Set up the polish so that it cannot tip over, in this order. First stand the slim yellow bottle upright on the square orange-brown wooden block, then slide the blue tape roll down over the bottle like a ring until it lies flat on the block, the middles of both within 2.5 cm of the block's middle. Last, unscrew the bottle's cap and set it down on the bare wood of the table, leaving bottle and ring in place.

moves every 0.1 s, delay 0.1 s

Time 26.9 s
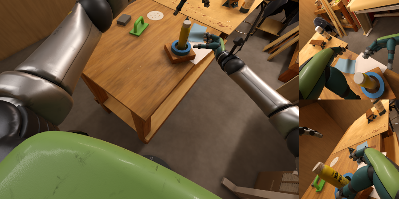C561 R566603395421518559560500580096t515492624i521602625m504603625r487603622l472602603e607584265 L549573407504600498406503466096t517530614i524375614m504371620r485372612l461374582e465546345

L501499500502505503500
hold
R500500501 L500500500
hold
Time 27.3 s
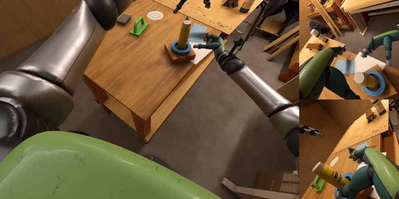C561 R566603395421518559560500580096t515492624i521602625m504603625r487603622l472602603e606584265 L549573407500600500404500472096t517530614i524375614m504371620r485372612l461374582e469544344

hold
R494502504t500503500i500498500m500497500r500497500l500501500
R487503508t500505500i500495500m500495500r500495500l500497502
R480505512m500495500l500494503
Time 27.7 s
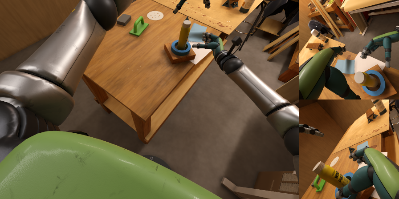C561 R563604396421518559560500580092t515493625i521600626m504601625r488601622l472603603e605584266 L549573407500600500404500472096t517530614i524375614m504371620r485372612l461374582e468544344

R476506516t500504500i500496500m500495500r500496500l500496502
R471505520t500507501m500498500l500497501
R468504523t500501500m500498500l500501500
R469503523l500499501
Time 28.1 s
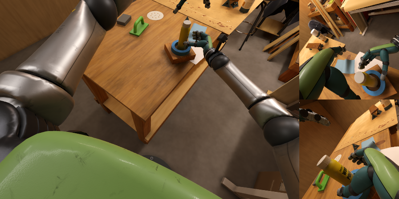C561 R552606404421518559559500580081t515500625i521596626m504596625r488596622l472597606e595585273 L549573407500600500404500472096t517530614i524375614m504371620r485372612l461374582e468544344

R473501520l501498501
R480500515l501499501
R484500512
R488500509
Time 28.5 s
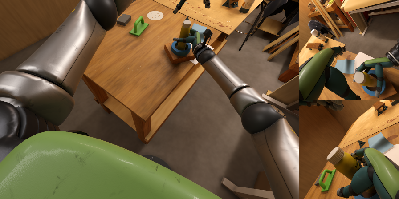C561 R541606412421518559559500580082t515498624i521595626m504595625r488596622l473595607e580583282 L549573407500600500404500472096t517530614i524375614m504371620r485372612l461374582e468544344

R491499507
R496500504
hold
R500500500
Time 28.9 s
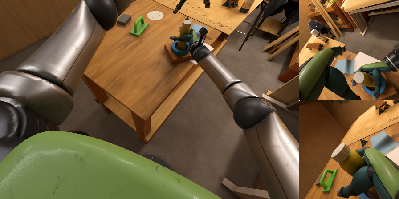C561 R538607414421518559560500580082t515498624i521595626m504595625r488596622l473597606e574580285 L549573407500600500404500472096t517530614i524375614m504371620r485372612l461374582e468544344

hold
hold
Lt500498501i500503502m500502501r500502501
Lt499493504i500508505m501507502r500521507l501507508
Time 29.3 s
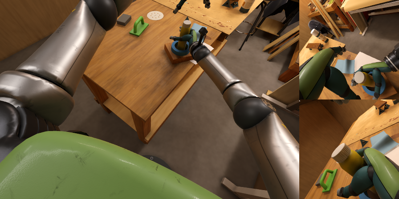C561 R538606414421518559560500580082t515498624i521595626m504595625r488596622l473597606e574581285 L549573407500600500404500472096t517530614i524375614m504371620r485372612l461374582e468544344

Lt498487506i500510506m502513504r503568499l508542523
Lt499485507i500513507m502515505r505583469l516577505
Lt500488505m501515503r505562448l516577470
Lt500493503i500509504m501511502r503524454l509546457
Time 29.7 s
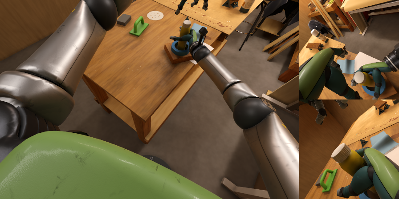C561 R538606414421518559560500580082t515498624i521595626m504595625r488596622l473597606e574581285 L549573407500600500404500472096t516517621i524387621m506385625r488450601l474435602e468544344

Ll502512470
Lm500502500r500500495l500501490
Rt500503500i500498500m500497500r500497500l500501500 Lt499497501i500508502m500503500r500500498l500499495
Rt500505500i500496500m500495500r500495500l500499501 Lt500492502i500513502m500508500r500500499
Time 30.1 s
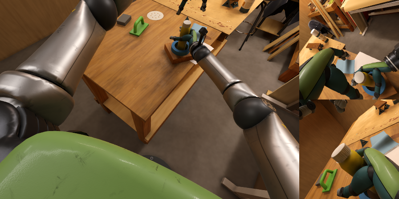C561 R538606414421518559560500580082t515498624i521595626m504595625r488596622l473597606e574581285 L549573407500600500404500472096t515512623i524394624m506394625r490460567l478462562e468544344

R500500500500501501500t500505500m500495500r500495500 Lt500488501i500516501m500512500
Rt500505500i500496500m500495500r500495500l500496502 Lt500489501i500512500m500512500
Rt500505500i500496500m500495500r500495500 Lt500490500i500509500m500512500
Rt500505500i500496500m500495500r500495500 Lt499491500m500505500
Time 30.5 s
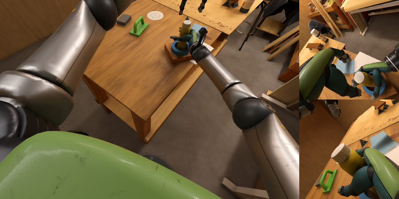C561 R538606414422517560560500580071t515504624i521591626m504589625r488590622l472595607e574581285 L549573407500600500404500472076t515500625i524411625m506407625r490460566l478461559e468544344

Rt500504500i500496500m500495500r500495500l500496501 Lt500496500i500503500m500505500
Rt500504500i500496500m500495500r500495500l500496501 Lt500497500m500504500
Rt500504500i500496500m500495500r500495500l500496501 Lt500501500i500499500m500501500
Rt500504500i500496500m500495500r500495500l500493501 Lt500493500i500503500m500503500r500500499l501500499
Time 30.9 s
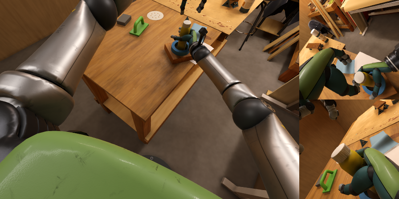C561 R538606414421517560560500580060t515509624i521586626m504583625r488584622l472590609e574581285 L549573407500600500404500472064t515494625i524415626m506414625r490460566l478461559e468544344

Rt500504500i500496500m500495500r500495500 Lt500500499i501500500m500501500r499500500l501500500
Rt500504500i500496500m500495500r500495500l500495500 Lt500498500i500501500m500502500
Rt500504500i500495500m500495500r500495500l500496500 Li500499500m500500499r500500501
Rt500504500i500495500m500495500r500495500l500496500 Lm500500499
